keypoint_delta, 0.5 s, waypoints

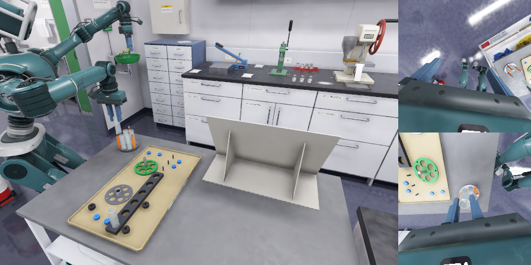R -365 402 852, 0 100 0, -98 0 20, 23. L -415 188 1381, 0 100 0, 38 0 -92, 110. Base. Camera 592, -1 49 87, 100 2 0

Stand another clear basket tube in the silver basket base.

R478512570494500506504500494 L500501500 B500500500
